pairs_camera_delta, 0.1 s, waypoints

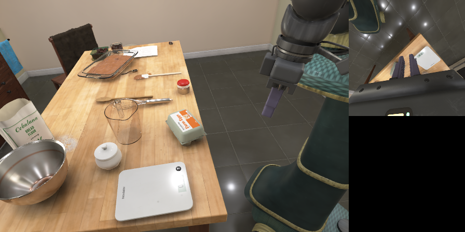R 208 -17 464, -7 78 62, -47 52 -71, 14. Camera 1461, -9 -78 -62

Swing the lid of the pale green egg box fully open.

position x=-11 y=-9 z=+49 rotation rx=+0.1 ry=-8.0 rz=-0.4
